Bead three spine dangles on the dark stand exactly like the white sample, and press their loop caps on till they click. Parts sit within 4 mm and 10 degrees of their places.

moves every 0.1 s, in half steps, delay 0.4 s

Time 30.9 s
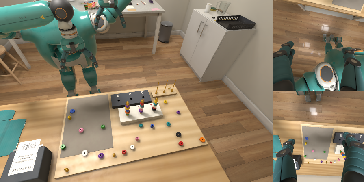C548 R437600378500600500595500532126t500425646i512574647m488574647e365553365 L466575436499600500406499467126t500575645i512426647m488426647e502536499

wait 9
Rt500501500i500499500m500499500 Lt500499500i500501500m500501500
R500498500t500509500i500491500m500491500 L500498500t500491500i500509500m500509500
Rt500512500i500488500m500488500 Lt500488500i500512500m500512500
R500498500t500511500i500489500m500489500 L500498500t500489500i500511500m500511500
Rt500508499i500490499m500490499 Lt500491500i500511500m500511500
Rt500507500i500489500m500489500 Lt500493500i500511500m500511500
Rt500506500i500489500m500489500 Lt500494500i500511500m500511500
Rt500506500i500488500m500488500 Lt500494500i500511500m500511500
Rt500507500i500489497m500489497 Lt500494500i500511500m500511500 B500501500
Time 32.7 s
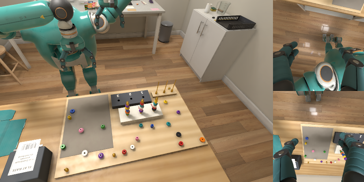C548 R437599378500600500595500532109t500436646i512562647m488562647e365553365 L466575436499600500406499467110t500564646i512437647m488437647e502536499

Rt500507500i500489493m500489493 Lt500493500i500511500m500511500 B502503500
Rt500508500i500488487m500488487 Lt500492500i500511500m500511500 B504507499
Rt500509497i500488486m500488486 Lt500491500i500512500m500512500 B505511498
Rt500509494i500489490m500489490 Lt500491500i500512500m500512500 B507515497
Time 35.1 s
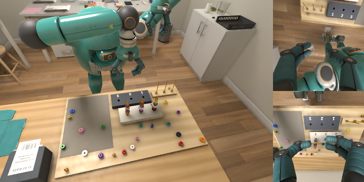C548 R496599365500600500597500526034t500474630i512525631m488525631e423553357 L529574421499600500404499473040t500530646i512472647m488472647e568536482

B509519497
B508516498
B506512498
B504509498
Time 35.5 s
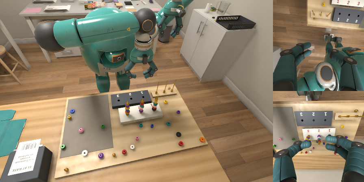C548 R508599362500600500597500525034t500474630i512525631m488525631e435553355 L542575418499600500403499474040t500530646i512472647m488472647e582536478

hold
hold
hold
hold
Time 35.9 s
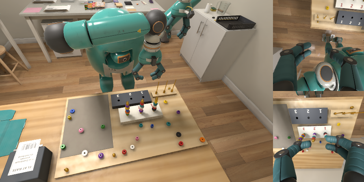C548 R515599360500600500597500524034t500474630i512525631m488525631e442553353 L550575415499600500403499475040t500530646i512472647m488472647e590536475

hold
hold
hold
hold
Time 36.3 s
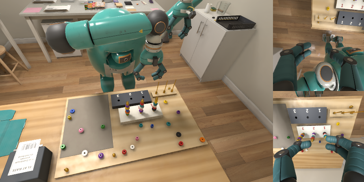C548 R516599360500600500597500524034t500474630i512525631m488525631e443553353 L550574415499600500403499475040t500530646i512472647m488472647e591536475

E492503
E470511
E446520
E432525
E440522
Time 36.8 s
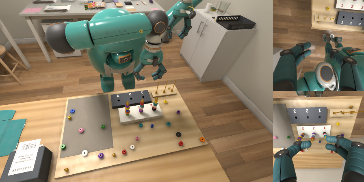C548 R516599360500600500597500524034t500474630i512525631m488525631e443553353 L550574415499600500403499475040t500530646i512472647m488472647e591536475

hold
hold
hold
hold
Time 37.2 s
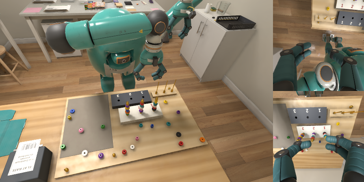C548 R516599360500600500597500524034t500474630i512525631m488525631e443553353 L550574415499600500403499475040t500530646i512472647m488472647e591536475

hold
hold
hold
R475504484500508500500 L500498500
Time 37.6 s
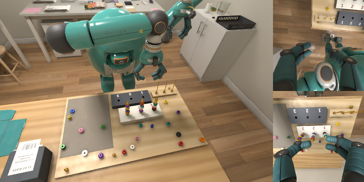C548 R516599360500600500597500524034t500474630i512525631m488525631e443553353 L550574415499600500403499475040t500530646i512472647m488472647e591536475

R447508466500516500500
R422512446500526500500 L498498499
R404516435500532500500e402510480
R395516430500534500500e393506488
R393516429500534500500
R395516432502534501500
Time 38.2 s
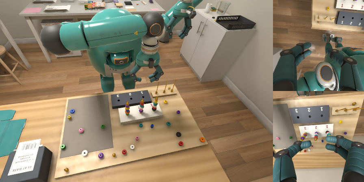C548 R511600356500600500598500518034t500474629i512525631m488525631e438554351 L551574415499600500403499475040t500530646i512472647m488472647e591536475

R395516430500534500500
R395516430499534502500
R397516431499534502500e425510516
R397516431500534500500e430508519
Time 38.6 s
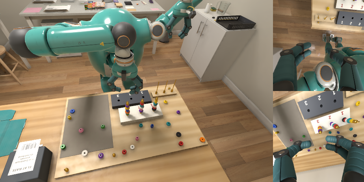C548 R489604342501600500600499493034t500474629i512525631m488525631e415556348 L550574415499600500403499475040t500530646i512472647m488472647e591536475

R397516431500534500500e436510521
R397518431499534502500e444514519
R401516434499532502500e455508518
R419512447500526500500
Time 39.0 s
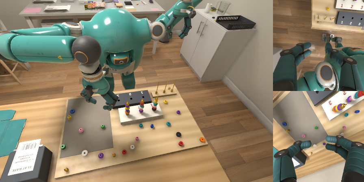C548 R466607327500600500595500468034t500474629i512525631m488525631e396560350 L550574415499600500403499475040t500530646i512472647m488472647e591536475

R442510462500520500500
R471504479
R492500493
hold
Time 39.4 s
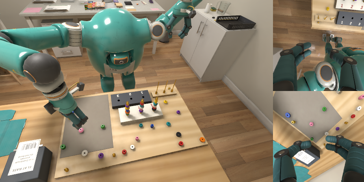C548 R443611312500600500583500445034t500474629i512525631m488525631e383562355 L550574415499600500403499475040t500530646i512472647m488472647e591536475

hold
hold
L504502499499498502500
L509506496499492504500
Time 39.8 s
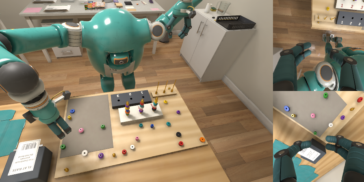C548 R435612306500600500578500438034t500474629i512525631m488525631e381563356 L550574415499600500403499475040t500530646i512472647m488472647e591536475

L514510494498488506500
L519514491498484508500e532534489
L522518488500480508500e542546479
L522524481499478510500e543552473
L519532476501476511500e544558465
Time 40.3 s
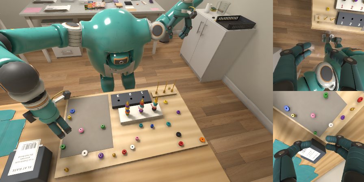C548 R435612307500600500578500438034t500474629i512525631m488525631e381563356 L551575415498600500404498473040t500530646i512472647m488472647e592537475

L515536471504474509500e543560454
L508540467504474509500e540566441
L499542462504476507500e534566433
L488544457507480504500e527562416
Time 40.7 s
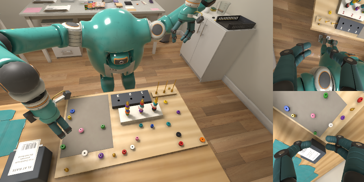C548 R435612307500600500578500438034t500474629i512525631m488525631e381563356 L556579412491600498409491459040t500530646i512472647m488472647e600547471

L478544454508480502500
L468540453507482498500
L459536455506484495500
L452532457504488493500e483526401
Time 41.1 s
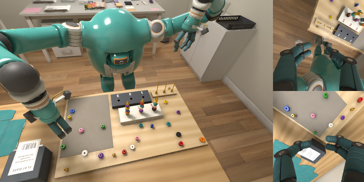C548 R436612307500600500578500438034t500474629i512525631m488525631e381563356 L557587405484599498419486442040t500530646i512472647m488472647e609561459

L449528462503488490500
L449524468501490488500
L452520473500492487500
L457516477497494489500
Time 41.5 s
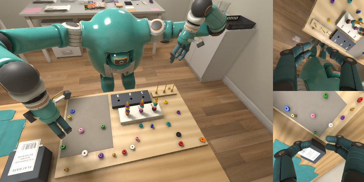C548 R435612307500600500578500438034t500474629i512525631m488525631e381563356 L551596395485599502428490431040t500530646i512472647m488472647e610572437

L463512483496496491500
L472508490496496491500e477490464
L481506492
L489502495499498498500
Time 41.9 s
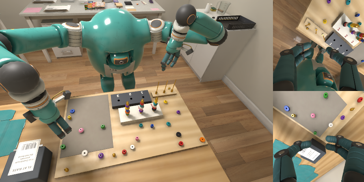C548 R435612307500600500578500438034t500474629i512525631m488525631e381563356 L540601388493600503433497426040t500530646i512472647m488472647e604575417

L496502499
hold
hold
L500504500
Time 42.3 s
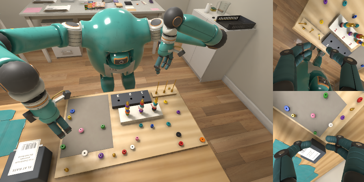C548 R435612307500600500578500438034t500474629i512525631m488525631e381563356 L534603385500600501435500424040t500530646i512472647m488472647e599574408

L501528498e509498513
L501556498e516490525
L502564499498500499500e516496525
L502558499e511514514
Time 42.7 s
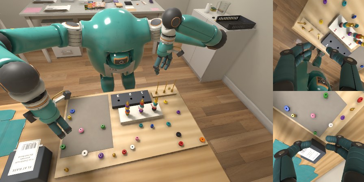C548 R435612307500600500578500438034t500474629i512525631m488525631e381563356 L533603385500600500435500424040t500530646i512472647m488472647e598574407

L501536498e507514506
hold
hold
hold
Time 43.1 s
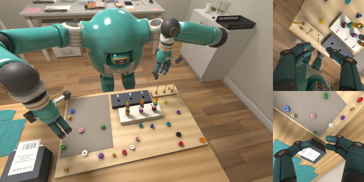C548 R435612307500600500578500438034t500474629i512525631m488525631e381563356 L533613384500600500435500424040t500530646i512472647m488472647e600573411

L499522504t500494500i500505500m500505500
L498550506
L499580502t500494500
L500596500t500494500i500505500m500505500
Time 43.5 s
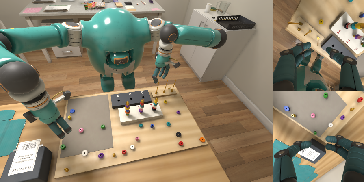C548 R435612307500600500578500438034t500474629i512525631m488525631e381563356 L533618384500600500435500424040t500530646i512472647m488472647e601575412

L500588500500502500500t500494500i500505500m500505500
L500568500t500494500i500505500m500505500
L500546500t500494500i500505500m500505500
L499530502t500494500i500505500m500505500
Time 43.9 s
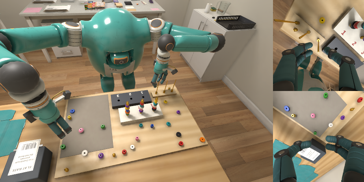C548 R435612307500600500578500438034t500474629i512525631m488525631e381563356 L533630385500600500435500424030t500524646i512477646m488477646e602580412

L500514500t500494500i500505500m500505500
Lt500494500i500505500m500505500
Lt500494500i500505500m500505500
Lt500494499i500505500m500505500
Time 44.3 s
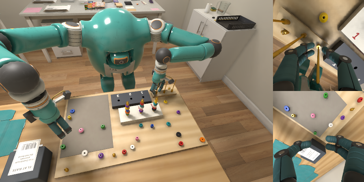C548 R435612307500600500578500438034t500474629i512525631m488525631e381563356 L533644385500600500435500424017t500516646i512482647m488482647e602589413

Lt500498499i500501500m500505500
Lt500499499m500505500
Li500500499m500505500
Lt500498499i500502499m500501500
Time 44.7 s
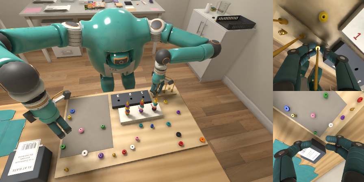C548 R435612307500600500578500438034t500474629i512525631m488525631e381563356 L533644385500600500435499424007t500511646i512487647m488488647e602590413

Lt500494498i500505499m500502499
Li500505499
Lm500501499
L500492500
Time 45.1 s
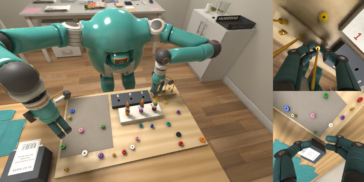C548 R435612307500600500578500438034t500474629i512525631m488525631e381563356 L533644385500600500435500424004t500511646i512487647m488493647e602590413

L500482500e501482498
L500460500i500505498
L496444499i500506498
L479450494t500497499i500505498m500499500
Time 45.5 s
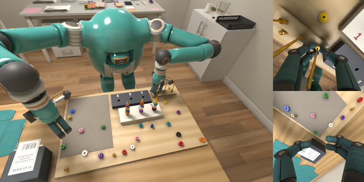C548 R435612307500600500578500438034t500474629i512525631m488525631e381563356 L533644385500600500435500424002t500510646i512487647m488494646e602590413

L458470486
L422488473
L390500464
L374502459498500499500e390508393
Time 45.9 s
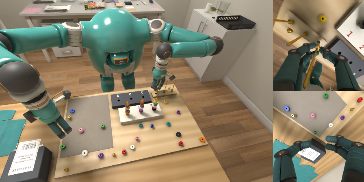C548 R435612307500600500578500438034t500474629i512525631m488525631e381563356 L532635385500600500435500424001t500509645i512487647m488495646e602585412

L374498459e385498410
L374496459e383496424
L378498460
L397506468
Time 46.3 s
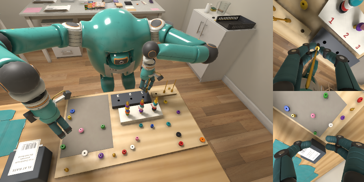C548 R435612307500600500578500438034t500474629i512525631m488525631e381563356 L514633379500600500435500424002t500509646i512487647m488494646e589586395

L422506475
L458506486t500496498i500506498m500501500
Lt500497499i500505498
Lm500500501
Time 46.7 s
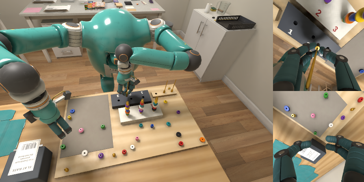C548 R435612307500600500578500438034t500474629i512525631m488525631e381563356 L487633370501600500435501424002t500509646i512487647m488494646e563586378

Lm500499500
L500502500
L501512502
L501520502
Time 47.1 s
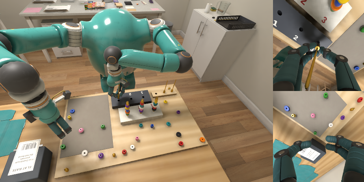C548 R435612307500600500578500438034t500474629i512525631m488525631e381563356 L479634368500600500435500424002t500509646i512487647m488494646e553586375

L501520502
L499516502
L500516500
L501514498
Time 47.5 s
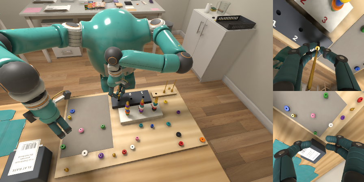C548 R435612307500600500578500438034t500474629i512525631m488525631e381563356 L479635368500600500435500424002t500510646i512487647m488493646e553587375

L499514498
L498516499
hold
L500504500
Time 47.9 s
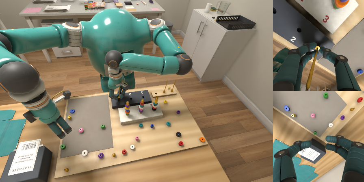C548 R435612307500600500578500438034t500474629i512525631m488525631e381563356 L479639368500600500435500424002t500510646i512487647m488493646e553589375

hold
hold
Lt500498499i500503499
Lt500499500i500501500
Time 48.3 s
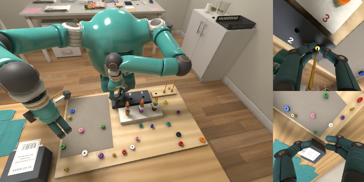C548 R435612307500600500578500438034t500474629i512525631m488525631e381563356 L479642368500600500435500424002t500510646i512487647m488493646e553591375

L500498500t500501500i500499500m500499500
L500492500t500502500i500498500m500497500
L500468500t500503500i500497500m500496500
L502438501t500504500i500496500m500495500e498456499
L506406502t500512500i500489500m500487501e503416503
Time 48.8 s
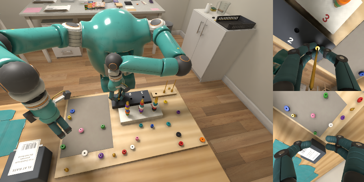C548 R435612307500600500578500438034t500474629i512525631m488525631e381563356 L479642368500600500435500424003t500510646i512487647m488493646e553591375

L513388504t500516499i500486499m500483501e508402509
R500502500 L525408507i500490499m500485501e520414516
L538442511e538442521
L571472521t500503500
